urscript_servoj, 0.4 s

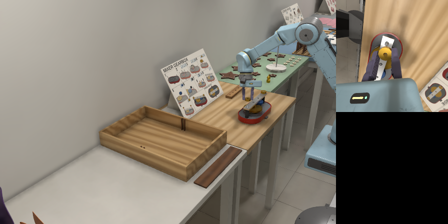R joints -20 30 -17 99 9 77 25, 528 133 984, -19 32 -93, 86 51 0, 28. Torso joints 489. Base. Camera -121 1568 1702, 56 -70 -46, -79 -61 -4
servoj([-0.3502, 0.5316, -0.2970, 1.7308, 0.1634, 1.3506, 0.4381])
rq_move(158)
set_torso([0.489])
set_base([0.000, 0.000, 0.0000])

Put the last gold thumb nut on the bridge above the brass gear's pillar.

servoj([-0.3616, 0.5349, -0.2939, 1.7450, 0.1768, 1.3320, 0.4489])
rq_move(193)
